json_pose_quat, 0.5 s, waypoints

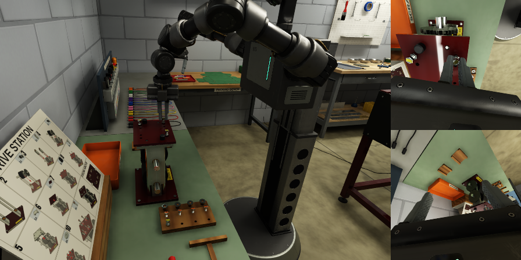R 454 -334 1122, 25 40 -88, -85 53 0, 100. L 564 99 1038, 0 0 -100, -98 21 0, 12. Camera 667 950 1394, -24 -87 -43, -97 24 4
{"right": {"position": [0.454, -0.334, 1.122], "rotation": [0.213, -0.468, 0.849, 0.118], "gripper": 0.100}, "left": {"position": [0.564, 0.099, 1.038], "rotation": [0.001, 0.630, -0.776, 0.001], "gripper": 0.012}}

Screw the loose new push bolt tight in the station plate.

{"right": {"position": [0.455, -0.333, 1.122]}, "left": {"position": [0.564, 0.101, 1.037], "rotation": [0.001, 0.371, -0.929, 0.001], "gripper": 0.027}}
